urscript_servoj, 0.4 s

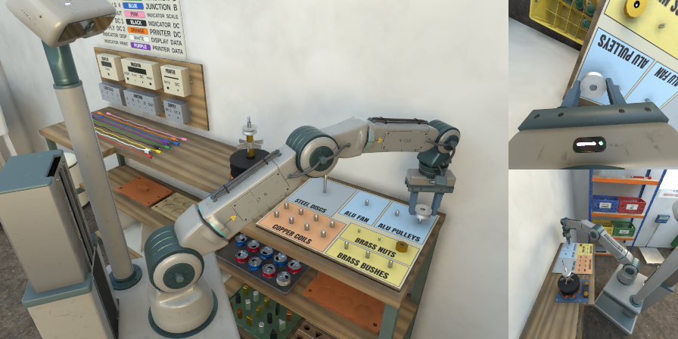R joints -5 55 -7 46 5 80 -65, 742 32 58, 0 0 -100, -91 41 0, 47. Torso joints 370. Base. Camera 78 -622 668, 23 84 -49, 96 -29 -4
servoj([-0.0912, 0.9575, -0.1154, 0.8001, 0.0948, 1.3882, -1.1360])
rq_move(146)
set_torso([0.370])
set_base([0.000, 0.000, 0.0000])

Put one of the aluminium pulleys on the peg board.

servoj([-0.1109, 0.9641, -0.1623, 0.8433, 0.1355, 1.3430, -1.1562])
rq_move(176)
set_base([0.000, 0.000, 0.0001])
